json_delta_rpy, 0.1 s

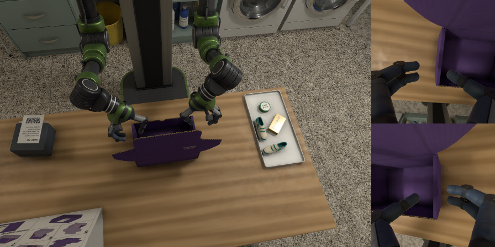R 593 -119 109, 40 21 -89, 9 -98 -19, 48, tips 0 -33 129, 12 32 130, -12 32 131. L 585 132 128, 26 0 -97, 1 -100 0, 48, tips 0 33 129, 12 -32 131, -12 -32 130. Base. Camera 973 -38 1010, -41 12 -91, 16 98 6

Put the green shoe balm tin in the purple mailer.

{"left": {"grip": 0.39, "thumb": {"thumb_x": 0.0, "thumb_y": 0.7, "thumb_z": 1.8}, "index": {"index_x": 0.0, "index_y": -1.8, "index_z": 2.0}, "middle": {"middle_x": 0.0, "middle_y": -0.9, "middle_z": 2.0}}}
